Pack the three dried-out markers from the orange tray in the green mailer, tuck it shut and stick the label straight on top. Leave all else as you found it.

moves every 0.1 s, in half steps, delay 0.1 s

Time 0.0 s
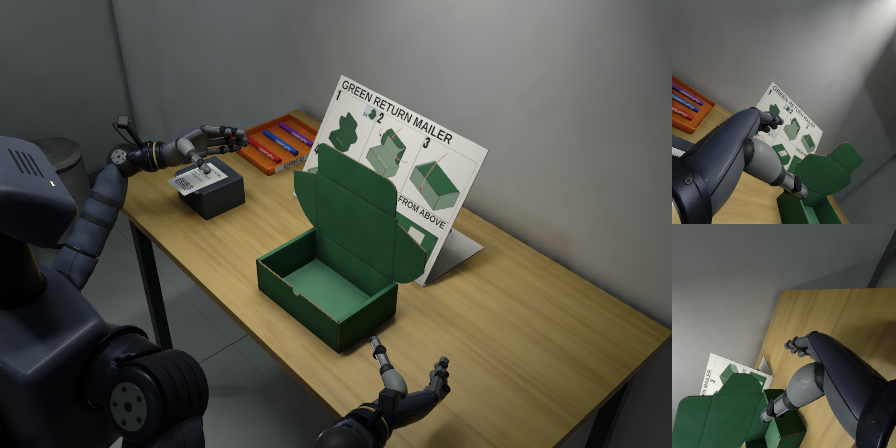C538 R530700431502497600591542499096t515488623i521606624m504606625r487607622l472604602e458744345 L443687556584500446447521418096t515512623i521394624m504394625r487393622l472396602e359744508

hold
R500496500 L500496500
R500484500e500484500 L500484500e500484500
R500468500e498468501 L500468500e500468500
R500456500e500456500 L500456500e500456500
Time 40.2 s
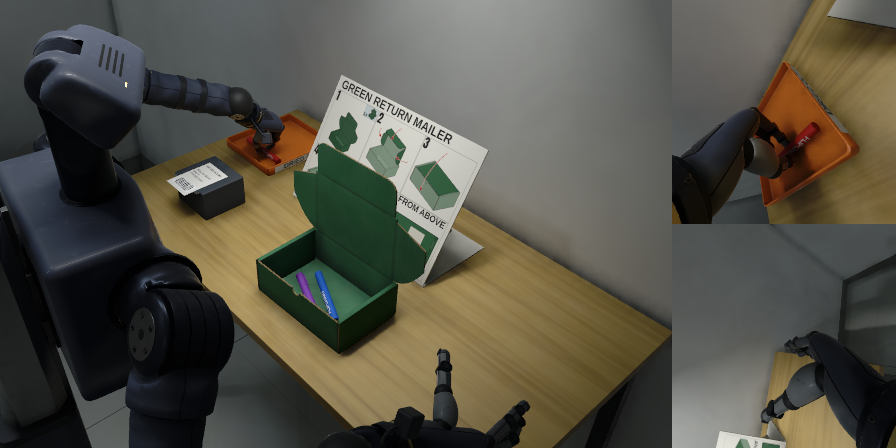C538 R548672394542497590583542463096t515488623i521606624m504606625r487607622l472604602e447716344 L455731632476593529424500435003t515467624i517442626m506456566r490460559l479460553e380656572

L499458498
L499432483500502500500m500499498r499499499l500499499
L500418452500504500500
L499428418499506503500
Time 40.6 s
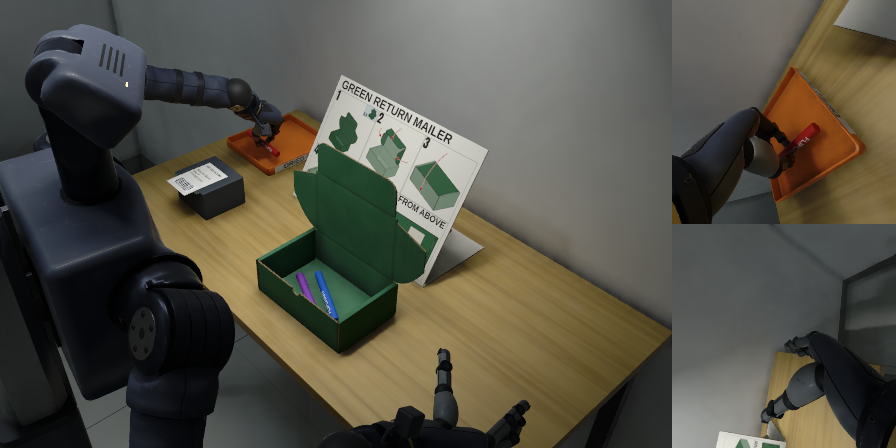C538 R548672394542497590583542463096t515488623i521606624m504606625r487607622l472604602e447716344 L455723631476593529423500436003t515467624i517442626m506456563r490459557l479459552e377654571

L496454391500508504500r500498499
L495474374500510504500
L496480370500510504500
L496480370500510504500
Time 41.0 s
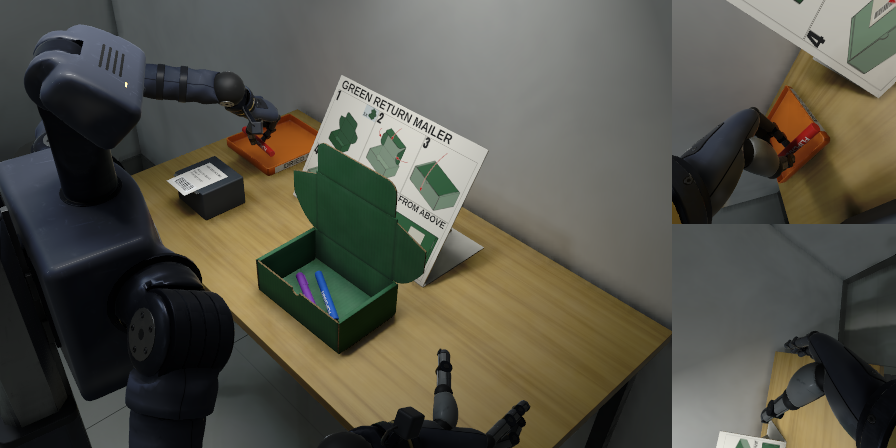C538 R548672394542497590583542463096t515488623i521606624m504606625r487607622l472604602e447716344 L454711606476592531419499441004t515467624i517442626m506455563r490457556l478459551e366652568

Re500500500 L496482370498510505500e497492499
L500482368498510505500e512490504
L502482369498510505500t503486495e529492507
L508484369498510505500e551490513
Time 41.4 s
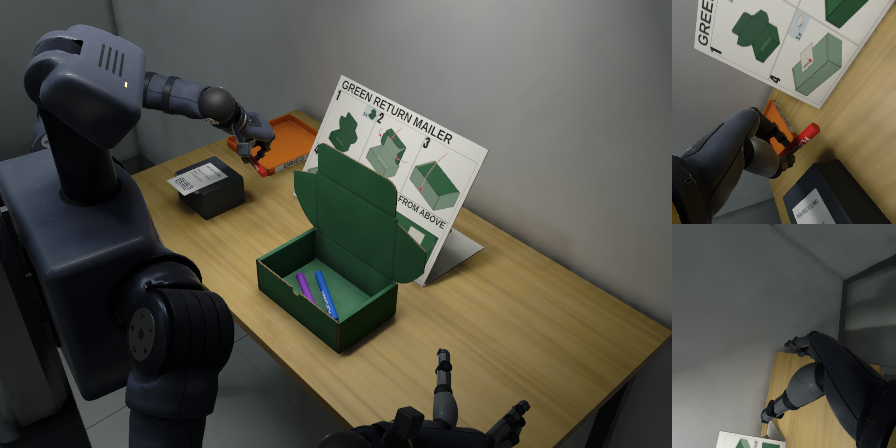C538 R548672394542497590583542463096t515488623i521606624m504606625r487607622l472604602e447716344 L454707581476591533415497447004t515467624i517442626m506455563r490457556l478459551e366651568

L518486371499510503500e577490518
Re500500500 L531490372499510503500e603486520
L543494374498512501500e630484515
L554498380498512501500e650486503
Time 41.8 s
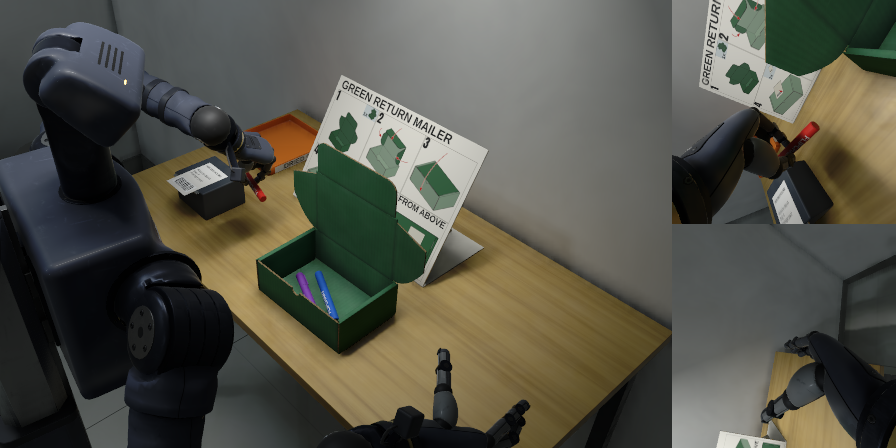C538 R548671394543497590583542463096t515488623i521606624m504606625r487607622l472604602e447715344 L458704554477591534412495454004t516467624i517442626m506455563r490457556l478459551e381648572

L565500386498512501500e658490491
L573502394497512499500e654498475
L580504400498512496500e647502458
L585508402498512496500e635506450
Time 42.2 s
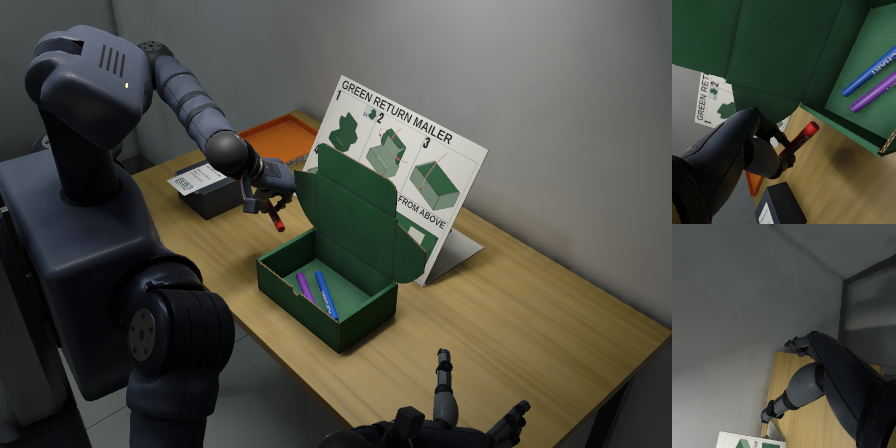C538 R548672394543497590583542463096t515488623i521606624m504606625r487607622l472604602e448716344 L471704530481591536408495462004t516467624i517442626m506455563r490457556l478459551e414646570

L588508405498512496500e622508443
L589506407498512494500e607508439
L585506408498512494500e595508432
L573508420498512494500e574508439
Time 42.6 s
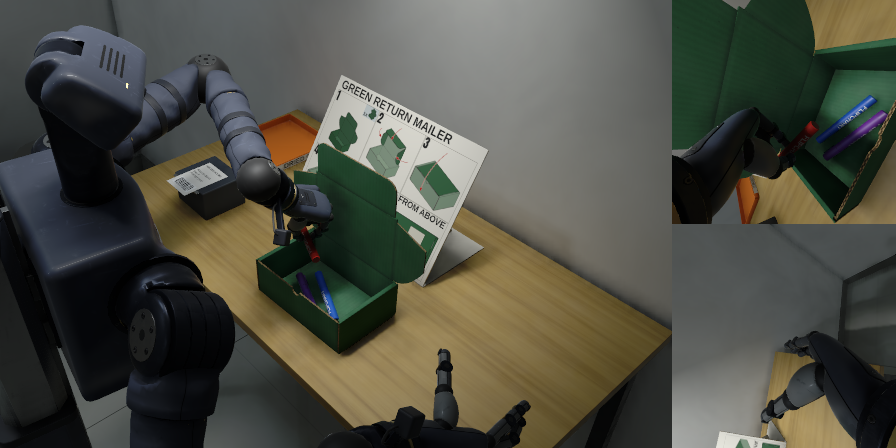C538 R548672394543497590583542463096t515488623i521606624m504606625r487607622l472604602e448716344 L491705509486592536405498470004t516467624i517442626m506455563r490457556l478459551e441648557

L555506440498508496500
L535502464498506496500t503486496i501515494
hold
L502500499
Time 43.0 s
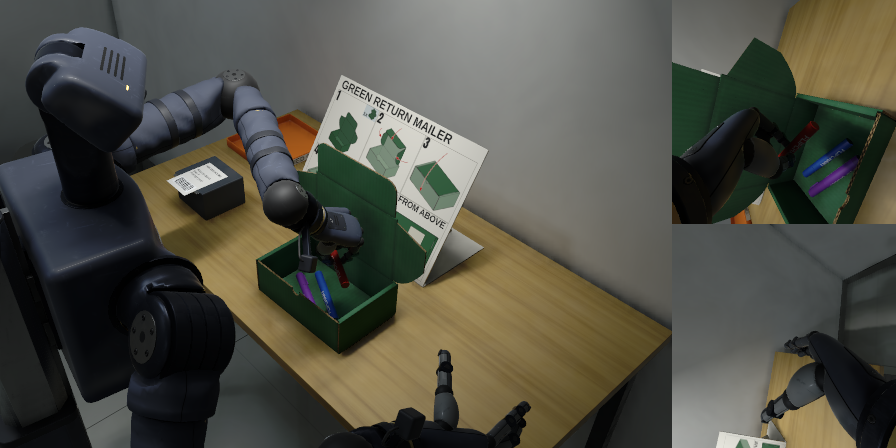C538 R549672394543497590583542463096t515488623i521606624m504606625r487607622l472604602e448716344 L503707495490593536403499476004t516467624i517442626m506455563r490457556l478459551e453649546

hold
hold
hold
hold
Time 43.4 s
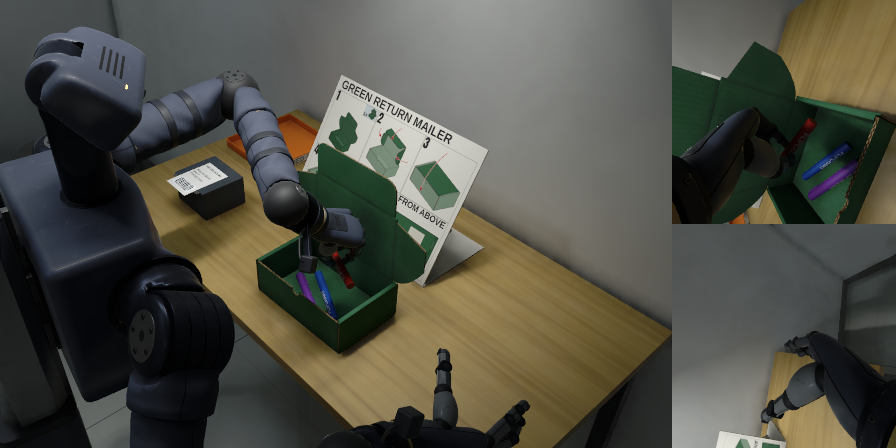C538 R548672394542497590583542463096t515488623i521606624m504606625r487607622l472604602e448716344 L504707495491593536403500477004t517468624i516443626m506455563r490457556l478459551e454649546

L496498502
hold
hold
hold
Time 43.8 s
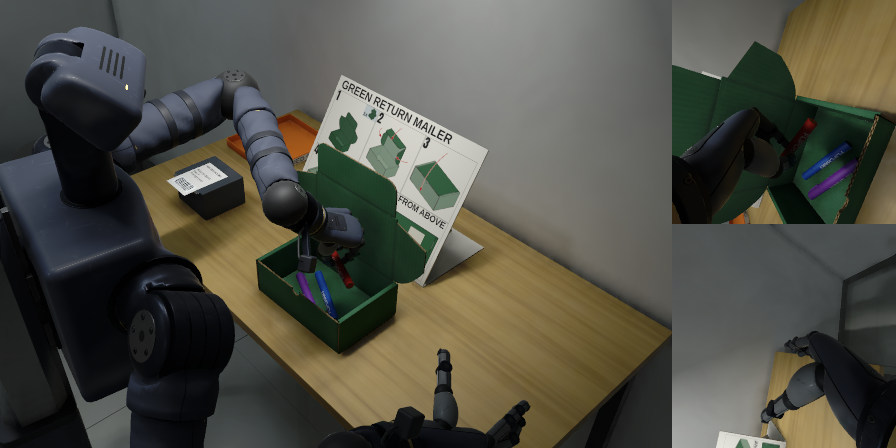C538 R548672394542497590583542463096t515488623i521606624m504606625r487607622l472604602e448716344 L503707495491593536403500477004t517468624i516443626m506455563r490457556l478459551e453649547

L502522504
L502548506t500485496
L505570507
L507580506e502542495
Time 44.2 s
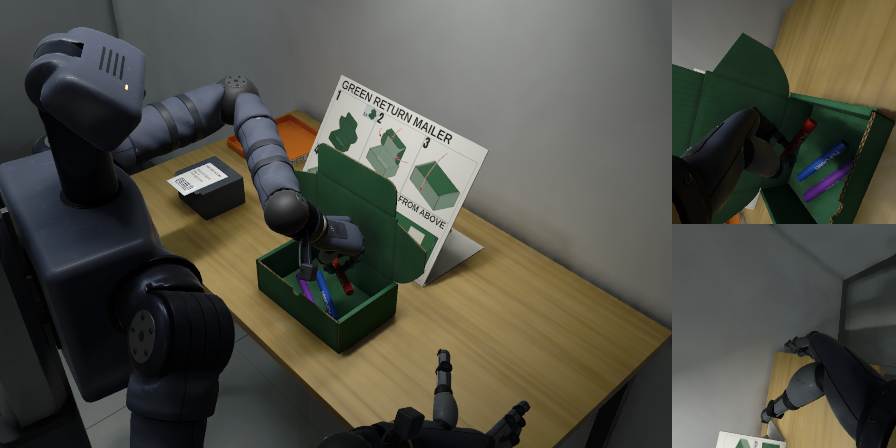C538 R548672394542497590583542463096t515488623i521606624m504606625r487607622l472604602e448716344 L504713496491593536403500477004t517468624i516442626m506455563r490457556l478459551e453652547

L504572505e503534492
L502556504
L500542500
L500530500t501489496i502511496
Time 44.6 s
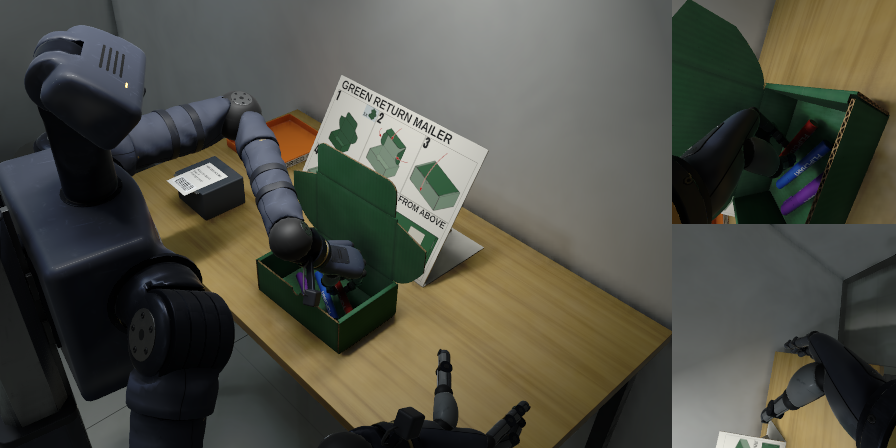C538 R548672394543497590583542463096t515488623i521606624m504606625r487607622l472604602e448716344 L505727497491593536403500477004t516468625i516442626m506455563r490457556l478459551e454660546

L500518500t500496499i500504499
Lt500501500i500499500
Lt500502500i500498500
Lt500503500i500497500
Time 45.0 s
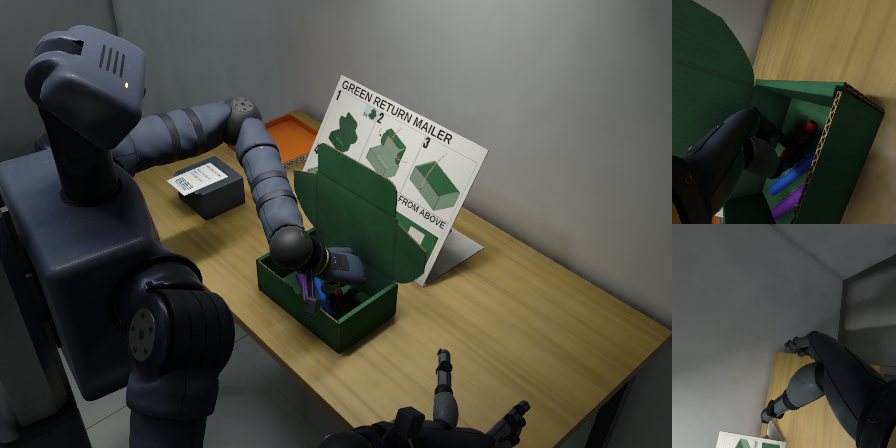C538 R548672394542497590583542463096t515488623i521606624m504606625r487607622l472604602e448716344 L505731497491593536403500477006t516469625i516441626m507455563r490457556l478459551e454663545

Lt500504500i499496500
Li499494500m500502503r500502504l500501502
Lt499501500i499496500m500501504r500501503l501502505
Lt499499500m500501507r500502507l500501504
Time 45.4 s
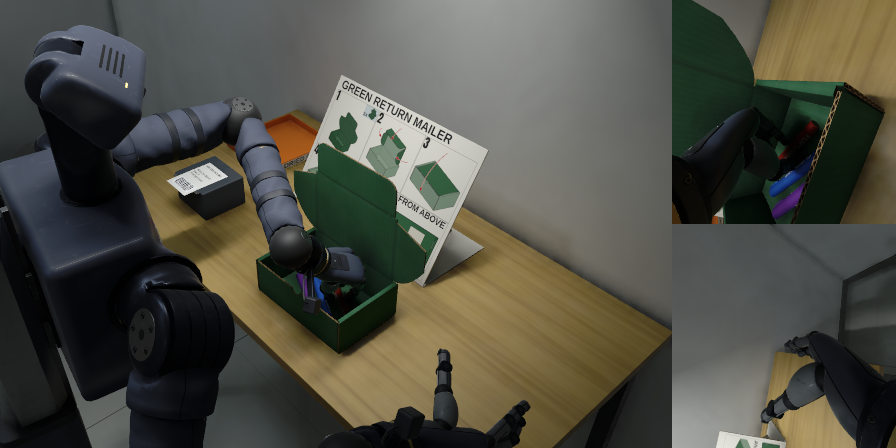C538 R548672394542497590583542463096t515488623i521606624m504606625r487607622l472604602e448716344 L505731497491593536403500477012t516473625i515436626m507456565r490458558l478459552e454663545

Lr500500504
Lr500500504l500500502
Lm500500502r500500502
Lm500500502r500500502
Lm500500502r500500502l500500502
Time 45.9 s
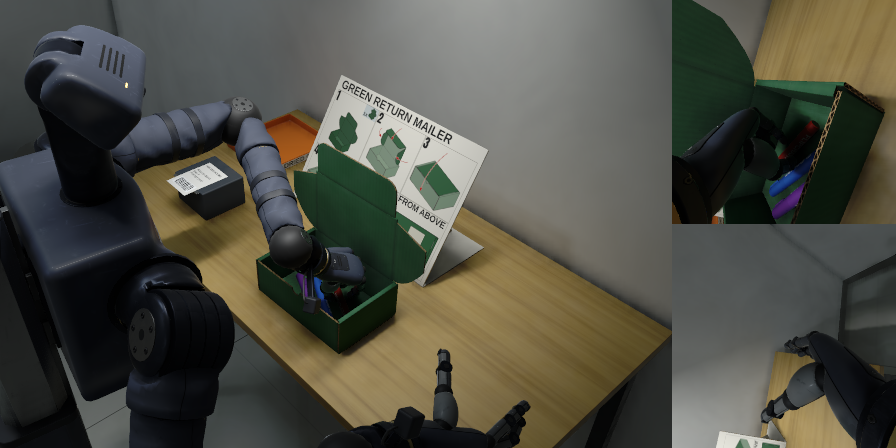C538 R548672394542497590583542463096t515488623i521606624m504606625r487607622l472604602e448716344 L505731497491593536403500477011t515472625i515434626m507457571r490459564l478460557e454663545

Lm500500502
L500496500m500500502r500501501
L500472500l501500501
L500440500
L500408500l501501501e498444510
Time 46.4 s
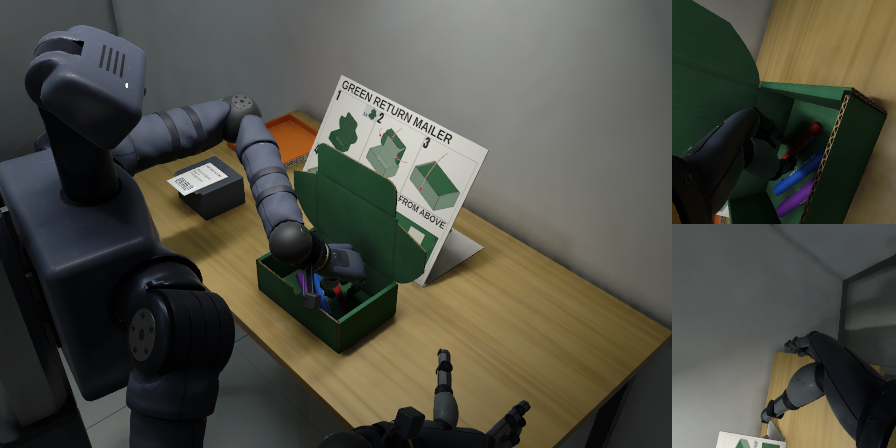C538 R548672394542497590583542463096t515488623i521606624m504606625r487607622l472604602e448716344 L505727497491593536403500477011t515472625i515434626m507457573r490460566l478460559e453662546

L498392501e499434507
L498404501e495446504
Re502502499 L500432500e498460501
L501464502e499480498
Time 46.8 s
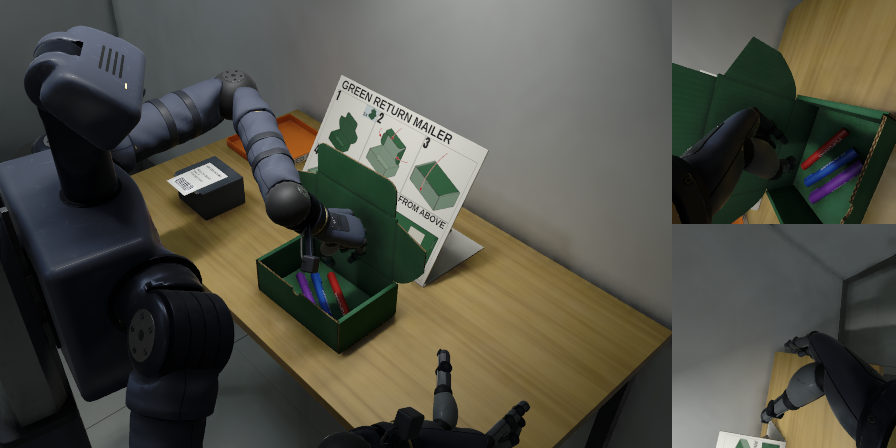C538 R548672394542497590583542463096t515488623i521606624m504606625r487607622l472604602e448716344 L504707497492593536403500477011t515472625i515434626m507457574r490460566l479461560e453650547

hold
L498502501
hold
B499500501
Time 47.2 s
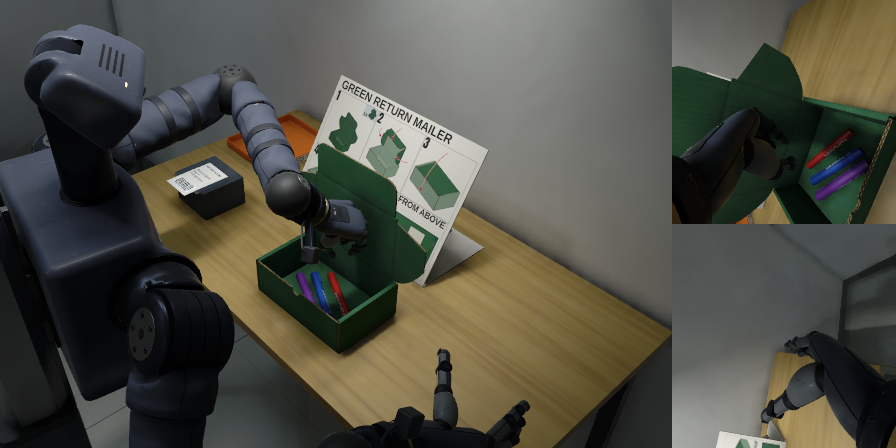C538 R548672394542497590583542463096t515488623i521606624m504606625r487607622l472604602e448716344 L504703497491593536403500477011t515472625i515434626m507457574r490460566l479461560e452647548

B491500510
B477499528
R494496500 L494498500502498499500 B463498546
B453498557
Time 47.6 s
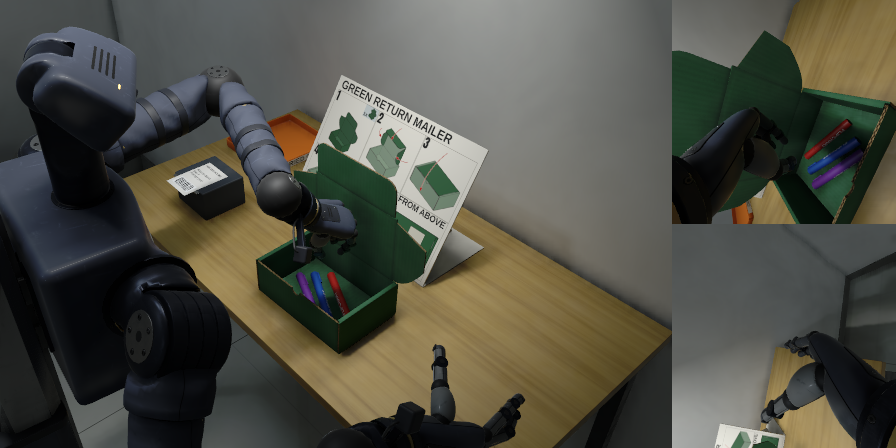C538 R546672398537497593584542467096t515488623i521606624m504606625r487607622l472604602e447716343 L497704499489593535404499471011t515472625i515434626m507457574r490460566l479461560e445647547

R493496499 L493496499 B450497558
B455498554
B466499541
B482499522
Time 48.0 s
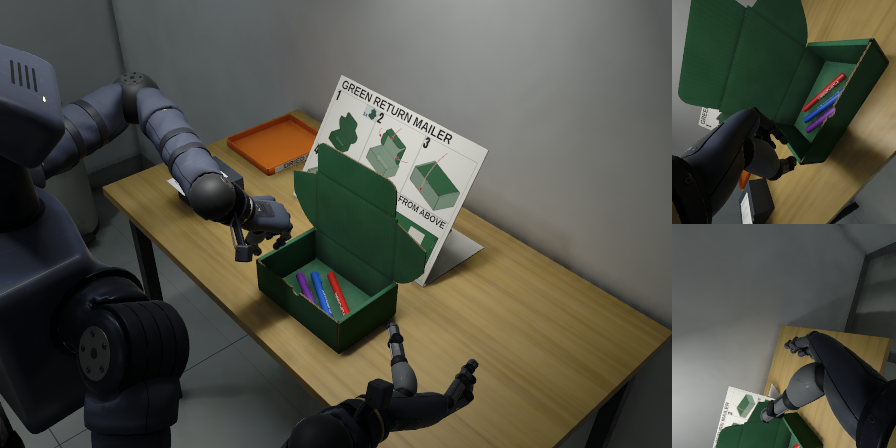C538 R533671408522496598589542481096t515488623i521606624m504606625r487607622l472604602e446716338 L467703499484593534410501455011t515472625i515434626m507457574r490460566l479461560e409647539

hold
R505504502 L508504503
hold
hold
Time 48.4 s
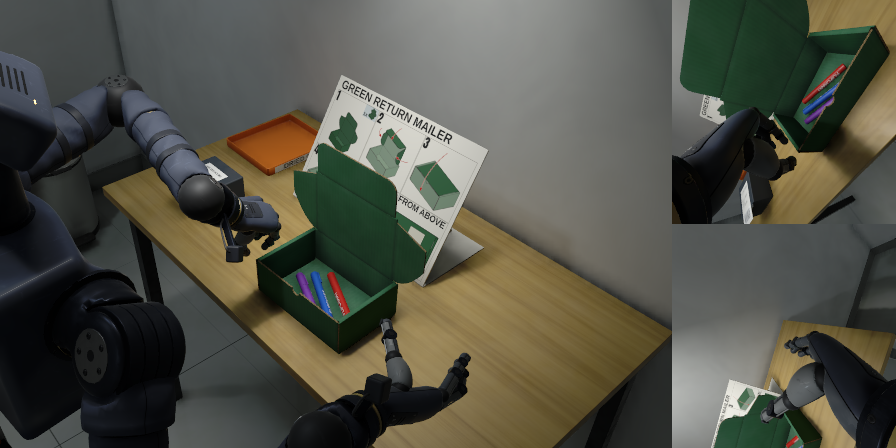C538 R532672410519497598589542484096t515488623i521606624m504606625r487607622l472604602e446716337 L465704500483593533412500453011t515472625i515434626m507457574r490460566l479461560e402647536

hold
hold
hold
Lm499500501
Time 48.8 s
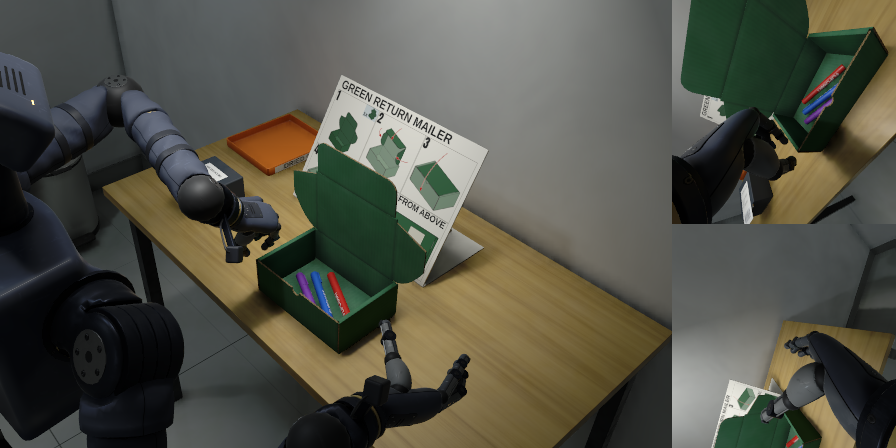C538 R532672410520497598589542484096t515488623i521606624m504606625r487607622l472604602e446716337 L464704499483593533412500453011t515472625i515434626m507457574r490460566l479461560e402647536

Lt500505501i501493501m499500506
Lt499518502i501481502m499497522
Lt500531500i503469500m498474543
Lt500534497i505470497m500443543
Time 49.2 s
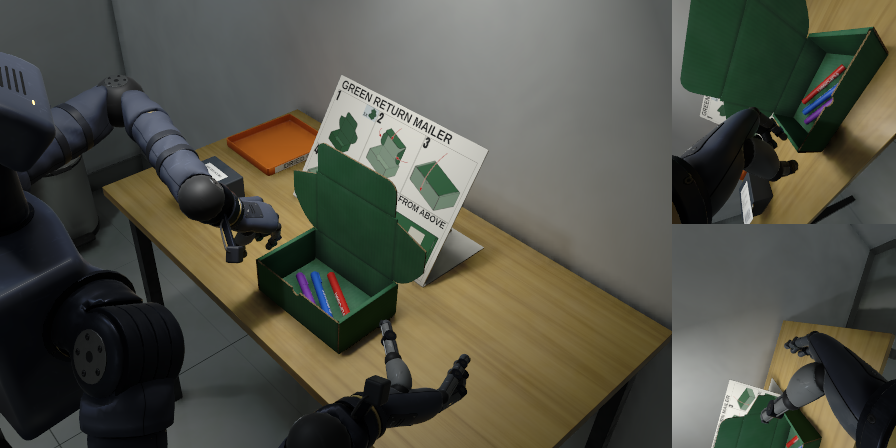C538 R532672410520497598589542484096t515488623i521606624m504606625r487607622l472604602e446716337 L464704499483593533412500453029t515483626i516421628m506456589r490460566l479461560e402647536

Li506479496m501450527
Li506490498m502466506
Lt500504499m501484500
hold
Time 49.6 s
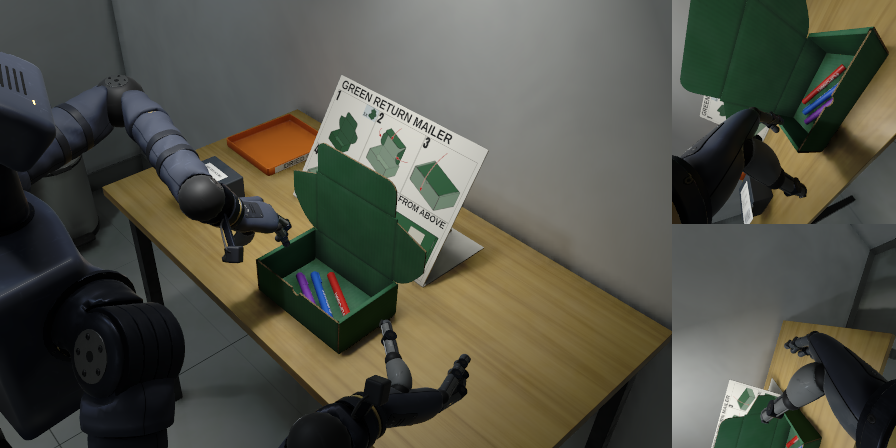C538 R532672410520497598589542484096t515488623i521606624m504606625r487607622l472604602e446716337 L464704500483593533412500453096t515511623i523394624m506401625r490460566l479461560e402647536

hold
Rm500497500
Ri498500500m500480498r500487501l500497502
Ri496500500m500453483r500460494l502476507
Ri495500500m502445459r502439468l506444494
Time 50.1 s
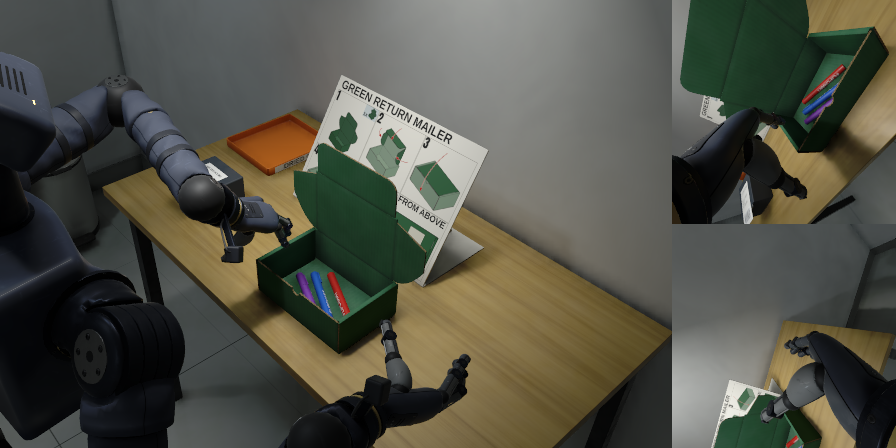C538 R532672410519497598589542484096t515488623i521606624m504600625r487604622l472604603e446716337 L464704500483593533412500453096t515512623i524396625m506394626r490460566l479461560e402647536

Rm503462454r503450451l507440465
Ri498500500m502485468r502476457l504463454
Rr501495479l501492467
Rl500501486
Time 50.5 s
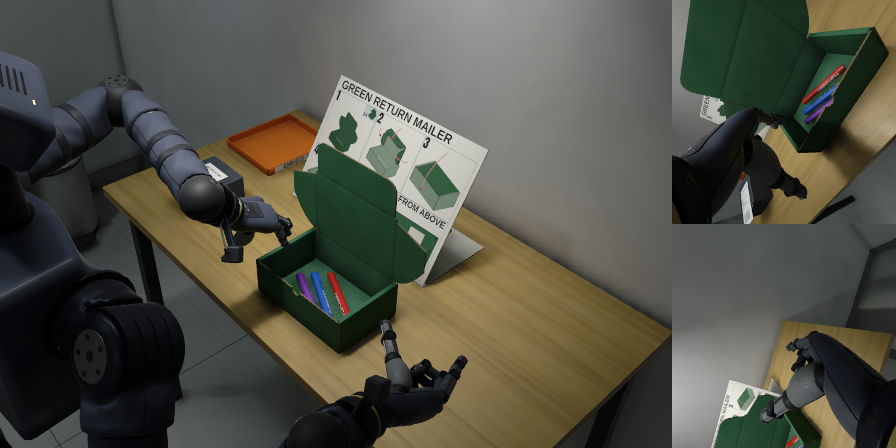C538 R532672410520497598589542484071t515488623i516604624m506544578r490540576l479538574e446716337 L464704500483593533412500453096t515512623i524396625m506394626r490460566l479461560e402647536

Rm500500499r500500495l501501495
R502500504499498498500t500504501i500496501r500501495 L499498503499500498500
R504502520496492495500t500512501i500489501 L494492518491498493500
R510504539492484490500i500488501 L489484537481496486500
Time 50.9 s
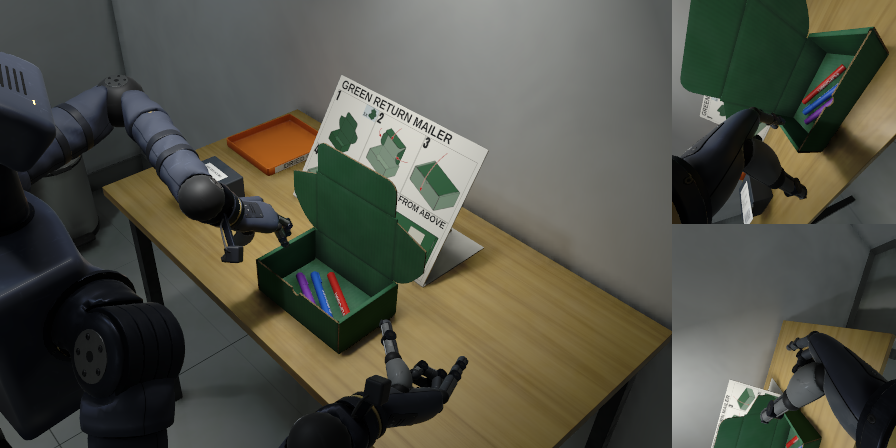C538 R532672410519497598590542484070t515489623i515604624m506544575r490540567l479539560e446716337 L464703500483593533412501453096t515512623i524396625m506394626r490460566l479461560e402647536

R514506561487472484500t500513500i500487500 L484476561470494480500
R518508579483464479500t500512500i500487500 L479470576461492475500
R521510587479462476500t500514500i500487500 L477468581457492470500
R521510587479460476500t500514500i500487500 L478468583457492468500e357522525
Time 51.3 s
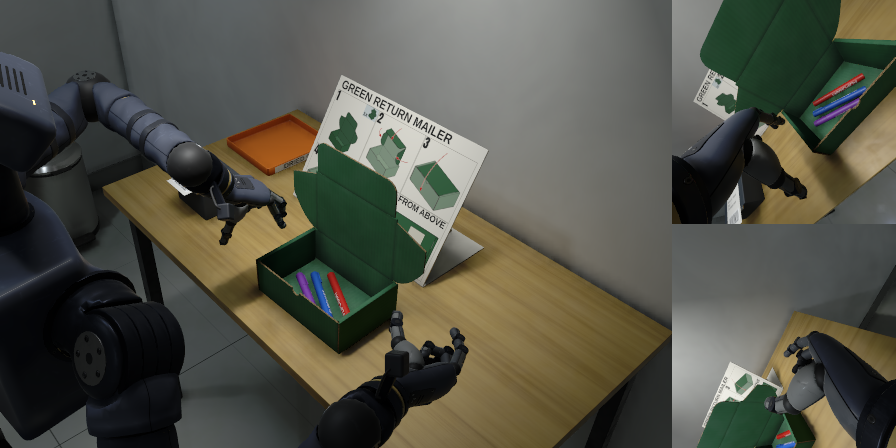C538 R534674422500505600595531498045t515505624i516587625m506544575r490540566l479539560e458712336 L462699510495599513414503449096t515512623i524396625m506394626r490460566l479461560e382650545

R520508585479460476500t500512500i500488500 L484468580457490470500e369518513
R521508587479460476500t500510500i500489500 L489468578457490470500e394516501
R522510589479460476500t500508500i500496500 L498470572457490468500
R520510589479460476500t500502500i500496500 L505472569457490468500t500491502i500504501m500504500
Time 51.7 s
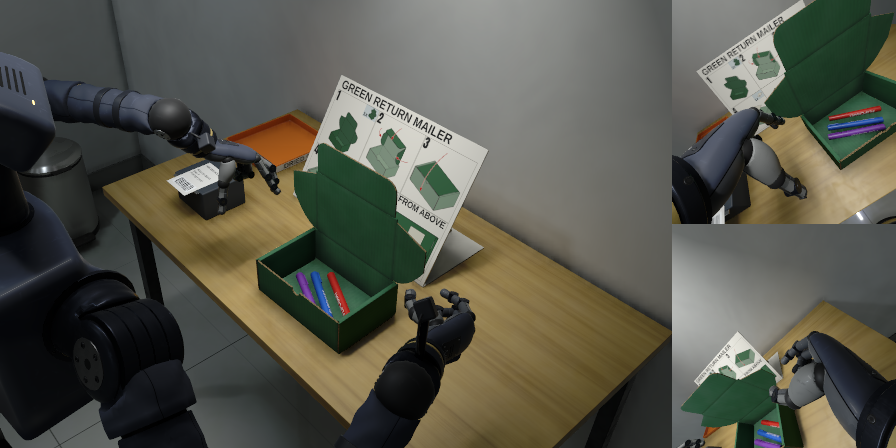C538 R537676441473522594596515524022t515520624i516571625m506544575r490540566l479539560e480702337 L459692526518597482418504442096t515512623i524396625m506394626r490460566l479461560e354654549

R517508584480462478500t500503500i499498500 L513476562460492471500t500483502i500512501m500512500
R519506577483466479500t500503499i500495499m500500499l500500499 L520478554463492472500i500510500
R520506574483468479500t501515496i502485496m500500497r500500497l500500498 L534480546463492474500t500489500i500506499m500511500
R518508575483468479500t500504499i500496499m500500499r500500499l500500499 L549482540463492474500t500492500i500507499m500511500
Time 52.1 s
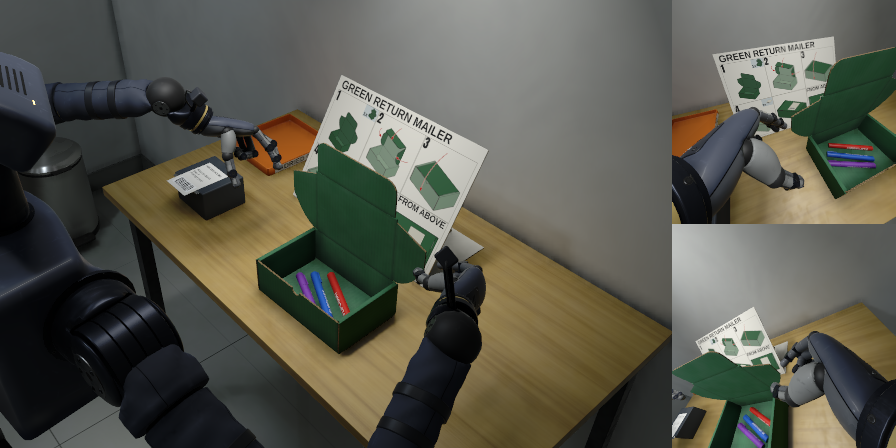C538 R540679459453541579587505549015t515525624i515568625m506543574r490540566l479539560e500689346 L462686539540581456423503436077t515498625i523407627m506404626r490460566l479461560e344659547

R515506572486470482500t500497501i499505501m500500501r500500501l500500501 L556486531469492476500t500490500i500510500m500512500
R510504561488476486500l500500501 L553490519475492480500t500489500i500511500m500512500
R503502540491484489500 L541494509484496487500t500491500i500511500m500512500
R501500517 L520498501493498494500t500492500i500511500m500513500
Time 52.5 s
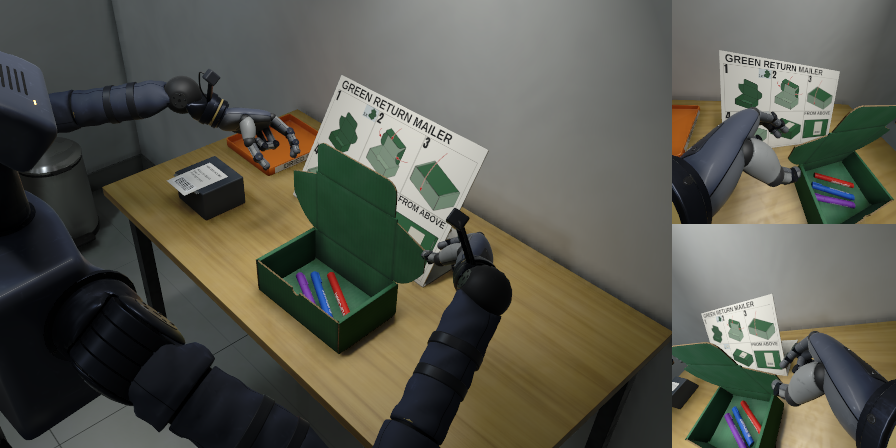C538 R543681473444555562575501567013t515527624i515566625m506544574r490540566l479539560e511688365 L474682545554561442427500432054t515486625i523417626m506418626r490460566l479461560e350665547

R499498503 Lt500491500i500512500m500508500
Lt500497499i500502499m500502499l500500499
Lt500499499i500503499m500503499l500499500
R503502501 L503502501t500498499i500502499
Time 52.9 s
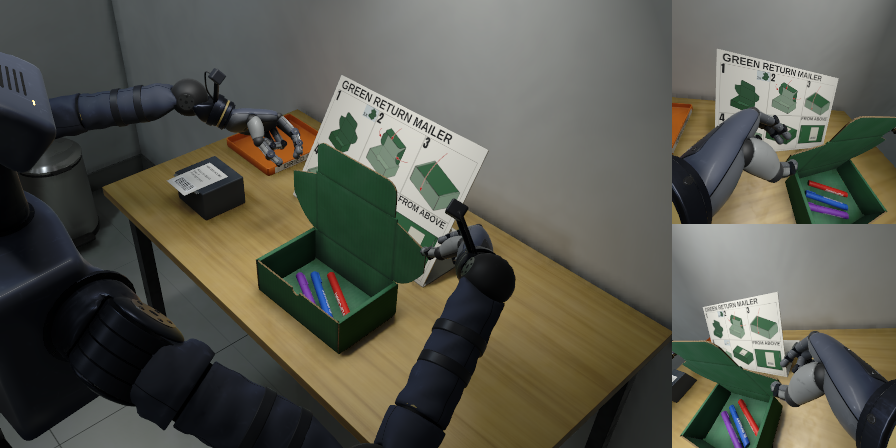C538 R544681475444558559573500569015t515526624i515568625m506544574r490540566l479539560e512688369 L477681545556557441427500431032t515477625i524430626m506429626r490460566l479461560e352666547

R506506500 L506506500t501492499i500506500m500505499r500500499l500500499
R502514504t500502500 L511512491t500497500i500503500m500503500r500500501l500501500
R490520513t500506499i500495499m500500499r500500499l500500499 L518520482t500500501i500500501m500499501r500500501e515502500
R479524522t500501500i500500501m499500500l501500500 L524524475t500499500i500501500m500501500r500499500e520502501
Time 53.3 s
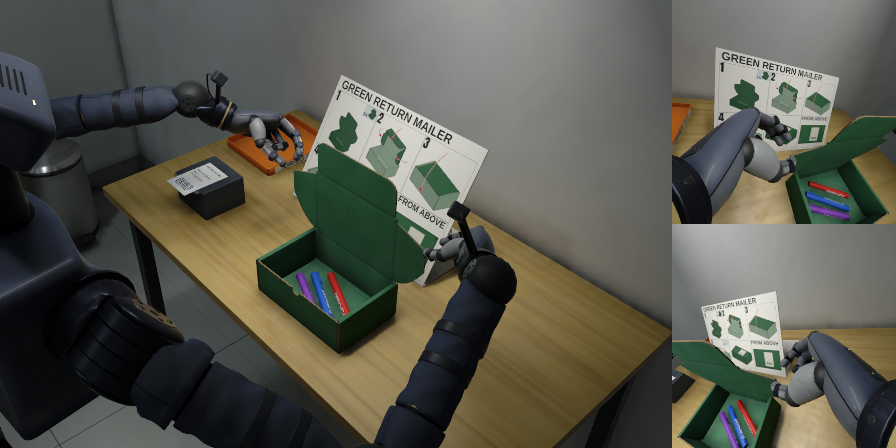C538 R544683475444558559573500569015t515526624i515568625m506544574r490540566l479539560e512688369 L478683545556557441428500431024t516472624i524433625m506433624r490460566l479461559e353667547

R475526528t500505499i500496499m500500499l500500499 L524526475t500499500i500501500m500501500e522506500
R476524525t500499500i500501500m500500501l500500501 L522524476t500497499r500500499e519508499
R482516518t500505499i500495499m500500499l500500499 L518518480t499500500r500501500
R488510512t500499500i500500501m500500501r500500501l500500501 L510512487t500497500i500501500m500501500l500499500
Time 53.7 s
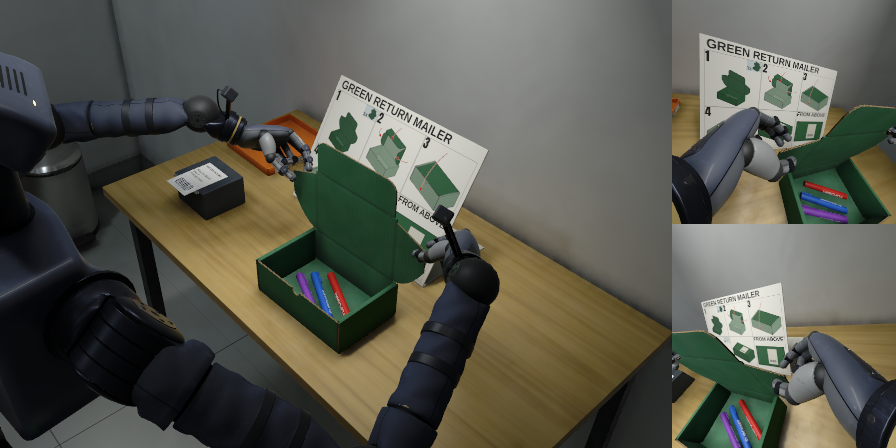C538 R540688480444558559573500569009t515530624i515565625m506543573r490540565l479539559e511691371 L483688540556557441427500431023t515472624i524434625m506434625r490459566l479461560e358668547

R493504505t500504499i500495499m500500499r500500499l500500499 L504504494t501492498i500504499m500503499r500500498l501499498
Rt500496501i500502500m500500501r500500501l500500501 Lt501488497i499506499m500505498r500500497l501500497
Lt500503501i500499501m500499501r500500501l500500501
Rt500501501i500499501r500500501 Lt499502502i500502501m500502501
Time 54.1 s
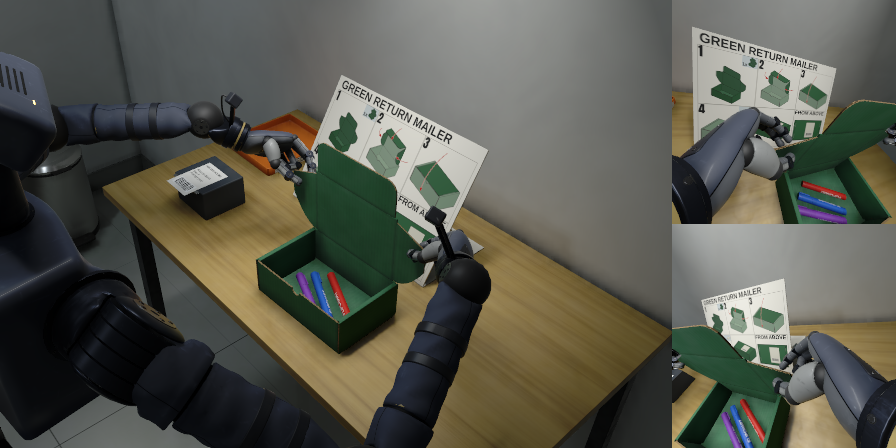C538 R538690482444558559573500569006t515532623i515562624m506543573r490540565l478539559e510692371 L485689538556557441428500431013t516465622i523438624m506437624r490460564l479461558e359668547

Ri500498501 L500500500i501503501m500502501l500500502
R500500500t500505500i500497500 Lt500497501i500505500m500504500
Rt499504500i500495500 Lt500496500i500506500m500504500
Rt499504500i500495500 Lt500495500i500506500m500504500
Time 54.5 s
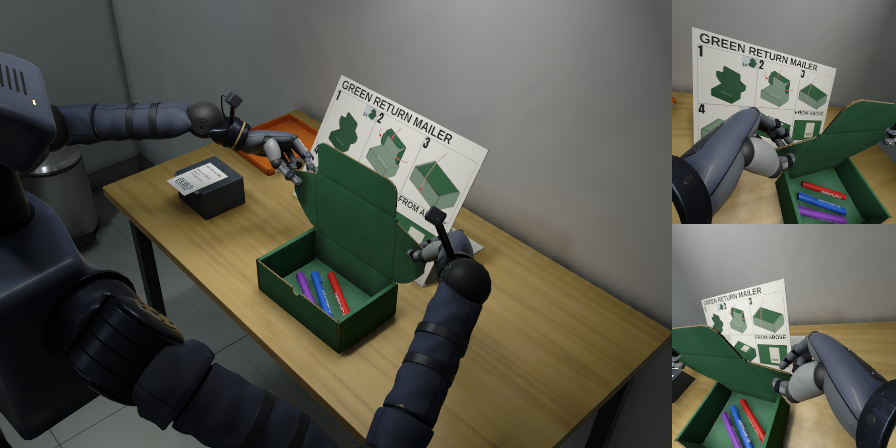C538 R538690482444558559573500569005t515532624i516562626m506543574r490540566l478539560e510692371 L485689538556558441428500431012t515467624i524440626m506439625r490460566l479461560e359668547

Rt500504500i501495500 Lt500495500i500506500m500505500
Rt500504500i501494500 Lt500496500i500506499m500505500
Rt500504500 Lt500495500m500505500
Rt500504500i500495500 Lt500500499i500501499m500505500
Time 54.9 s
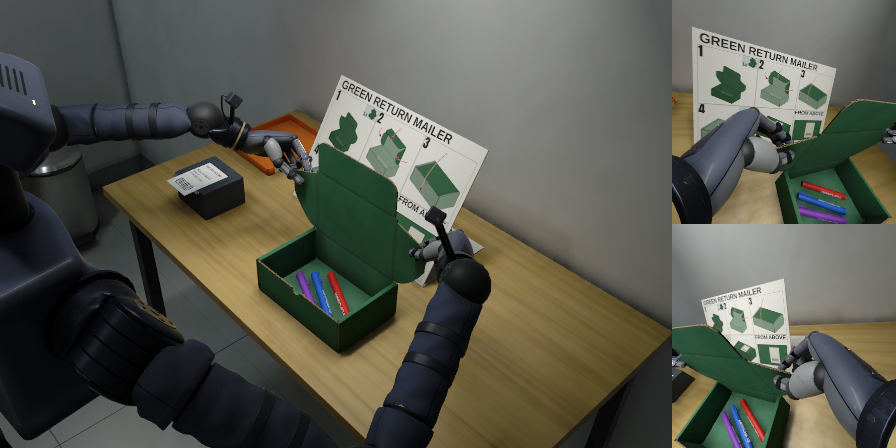C538 R538690482444558559573500569000t515537624i516555626m506543574r490540566l478539560e510692371 L485689538556557441428500431001t515462625i524447626m506445625r490460566l479461560e359668547

Rt500502499i500497499 Lt500495498i499503499m500501499
Rt501506498i501493497m500500498r500501498l501500498 Lt501489496i498506498m500502498r500499498l500500498
Rt501511496i502488495m500500497r500500497 Lt501484495i498508498m500503497r500500497l501500497
Rt502514495i502491495m500500497r500500497l501500497 Lt501486495m500504497r500500497
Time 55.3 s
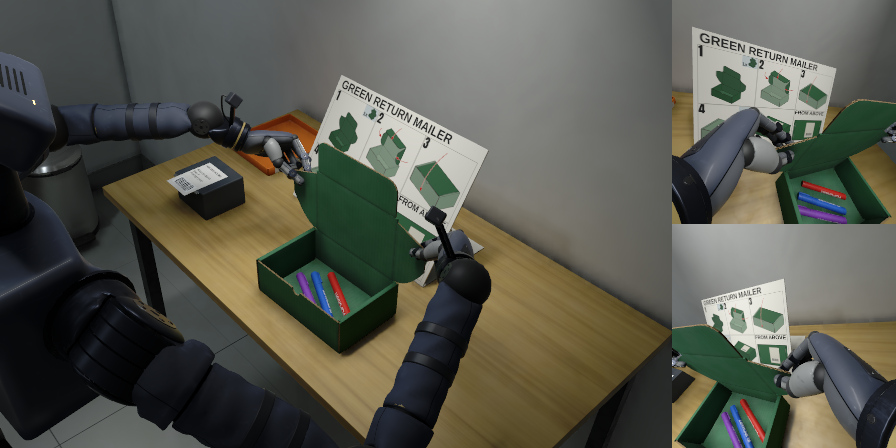C538 R538690482444558559573500569000t515537624i517552626m506543574r490540566l479539560e510692371 L485690538556558441428500431000t515462624i524447626m506447625r490460566l479461559e359668547

Rm500500497r500500497 Li498508497m500505497r500500497l501499497
Rm500500497r500500497l501500497 Lr500500497
Rt501511496i502490496m500500497r500500497 Lm499505498r500500497l500500498
Ri502488495m500500497r500500497l500500498 Lr500500497l500500498
